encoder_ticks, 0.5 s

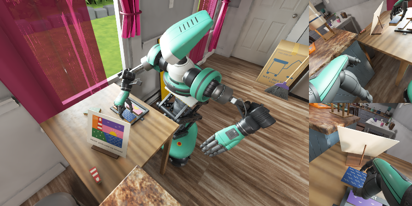R joints 68 30 -44 123 46 -89 61, 516 1 890, -3 36 -93, 99 17 3, 32, tips 15 15 124, 15 79 125, 7 45 63, -10 43 56, -22 42 51. L joints -40 55 93 124 110 -91 -5, 325 434 952, -5 -21 -98, -97 24 0, 96, tips 15 12 123, 21 -106 124, 4 -106 125, -13 -107 122, -28 -104 102. Torso joints 124. Base. Camera 762 512 1532, -47 -53 -70, -77 64 3
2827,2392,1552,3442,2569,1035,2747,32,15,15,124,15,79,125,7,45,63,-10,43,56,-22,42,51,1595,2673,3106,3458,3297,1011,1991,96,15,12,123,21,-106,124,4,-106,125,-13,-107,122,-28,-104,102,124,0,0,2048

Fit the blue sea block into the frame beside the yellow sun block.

2869,2308,1498,3375,2562,1058,2724,16,16,33,121,17,61,122,7,45,63,-11,43,56,-22,42,51,1595,2672,3106,3460,3297,1011,1992,96,15,12,123,21,-106,124,4,-106,125,-13,-107,122,-28,-104,102,125,-2,-3,1986
